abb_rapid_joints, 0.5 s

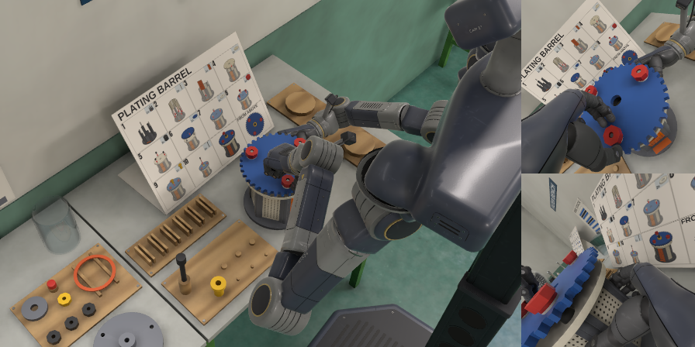R joints 33 23 -46 43 110 -74 -33, 456 -34 85, -39 91 -14, 92 39 0, 87, tips 15 -8 124, 21 94 126, 4 94 126, -12 94 122, -28 91 108. L joints 53 36 -102 123 11 -84 47, 378 59 180, 0 -1 -100, -96 29 -1, 35, tips 15 -22 124, 24 -72 125, 6 -72 125, -10 -40 66, -21 -39 60. Torso joints 717. Base. Camera -102 819 1331, 37 -50 -78, -79 -61 2
T_ROB_R: MoveAbsJ [33.2,23.0,-45.6,43.4,110.0,-73.9,-33.2], vmax, fine, tool0;
T_ROB_R: g_MoveTo 86.5;
T_ROB_R: Set_thumb [15.1,-7.8,124.3];
T_ROB_R: Set_index [20.7,93.6,125.7];
T_ROB_R: Set_middle [4.4,93.9,126.0];
T_ROB_R: Set_ring [-12.3,93.5,121.7];
T_ROB_R: Set_little [-28.0,91.5,108.4];
T_ROB_L: MoveAbsJ [53.4,36.4,-102.4,123.5,10.5,-83.8,46.6], vmax, fine, tool0;
T_ROB_L: g_MoveTo 34.6;
T_ROB_L: Set_thumb [14.6,-22.1,124.4];
T_ROB_L: Set_index [23.8,-71.5,125.2];
T_ROB_L: Set_middle [6.1,-71.9,124.9];
T_ROB_L: Set_ring [-9.9,-40.1,66.0];
T_ROB_L: Set_little [-21.2,-38.8,59.7];
Set_torso [717.5];
Set_base [0.0,0.0,0.0];

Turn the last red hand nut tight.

T_ROB_R: MoveAbsJ [33.1,23.0,-45.6,43.3,110.1,-74.0,-33.3], vmax, fine, tool0;
T_ROB_R: g_MoveTo 71.8;
T_ROB_R: Set_thumb [17.0,21.1,127.2];
T_ROB_R: Set_index [20.1,75.5,126.7];
T_ROB_R: Set_middle [4.5,87.6,125.7];
T_ROB_R: Set_ring [-12.2,89.1,121.9];
T_ROB_R: Set_little [-28.0,91.8,108.9];
T_ROB_L: MoveAbsJ [23.0,25.4,-81.5,115.3,-12.6,-113.4,76.7], vmax, fine, tool0;
T_ROB_L: g_MoveTo 29.1;
T_ROB_L: Set_thumb [15.5,-22.6,124.5];
T_ROB_L: Set_index [23.8,-66.5,125.2];
T_ROB_L: Set_middle [6.1,-67.7,124.8];
T_ROB_L: Set_ring [-9.9,-40.2,66.0];
T_ROB_L: Set_little [-20.9,-38.8,59.7];
Set_base [-0.2,0.2,0.0];
